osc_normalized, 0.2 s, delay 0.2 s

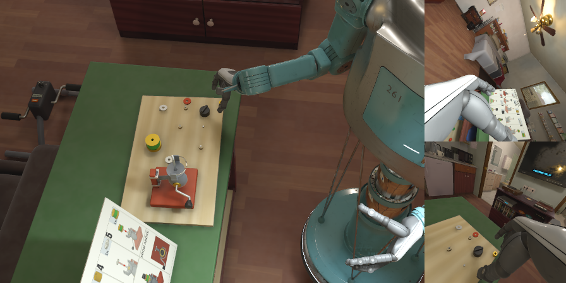R 294 -477 927, 34 -18 -92, -46 -89 0, 48, tips 15 3 124, 15 89 126, 6 43 74. L 379 114 1091, 63 -76 17, -76 -54 37, 96, tips 15 12 123, 21 -106 124, 4 -106 125. Camera 854 301 2159, -31 -45 -84, -78 63 -6

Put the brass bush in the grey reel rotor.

[-0.082, -0.077, -0.101, 0.025, 0.044, 0.031, 0.00, 0.000, 0.000, 0.000, 0.000, 0.000, 0.000, 0.000, 0.000, 0.000, 0.000, 0.000, 0.000, 0.000, 0.000, 0.000, -1.00, 0.000, 0.000, 0.000, 0.000, 0.000, 0.000, 0.000, 0.000, 0.000]
